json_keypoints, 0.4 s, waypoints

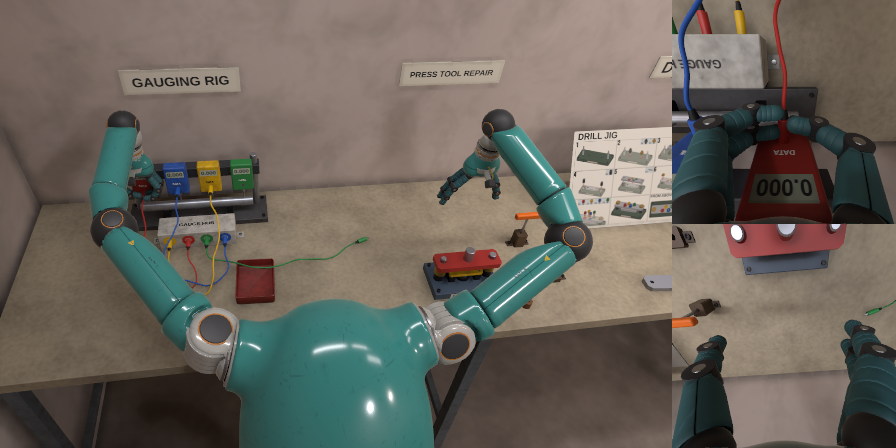R 445 -425 1065, 9 1 -100, 3 100 2, 126, tips 0 -75 146, 12 74 147, -12 74 147. L 626 433 972, -1 0 -100, 5 100 0, 4, tips 0 11 129, 12 -8 131, -12 -10 131. Base. Camera -477 125 1923, 70 -15 -70, -16 -99 5
{"right": {"points": [433.7, -426.1, 1184.5, 443.1, -497.5, 1063.9, 446.9, -351.5, 1066.2], "thumb": [0.0, -74.9, 145.6], "index": [11.5, 73.7, 146.7], "middle": [-11.5, 73.6, 146.7]}, "left": {"points": [627.8, 432.9, 1092.2, 627.1, 444.7, 972.2, 625.8, 421.0, 972.2], "thumb": [0.0, 11.4, 129.4], "index": [11.5, -8.5, 130.5], "middle": [-11.5, -10.3, 130.8]}, "base": [0.0, 0.0, 0.000]}

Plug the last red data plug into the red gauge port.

{"right": {"points": [433.8, -426.1, 1184.4, 443.2, -497.6, 1063.8, 447.1, -351.5, 1066.1]}, "left": {"points": [625.8, 433.2, 1092.2, 625.6, 454.1, 972.2, 623.4, 412.2, 972.2], "thumb": [0.0, 20.6, 130.1], "index": [11.5, -19.4, 130.6], "middle": [-11.5, -19.7, 130.6]}, "base": [0.2, 0.0, -0.001]}
